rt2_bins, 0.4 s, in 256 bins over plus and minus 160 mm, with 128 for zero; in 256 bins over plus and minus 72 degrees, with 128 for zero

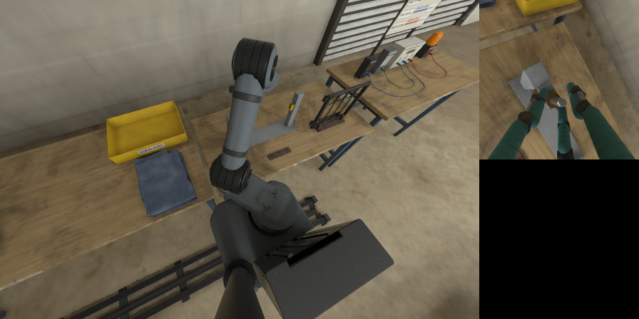R 604 -131 318, 51 13 -85, 82 22 52, 40. Base. Camera 0 141 929, 45 -20 -87, -41 -91 0

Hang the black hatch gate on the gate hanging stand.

0 120 126 142 128 128 128 175 128 128 128
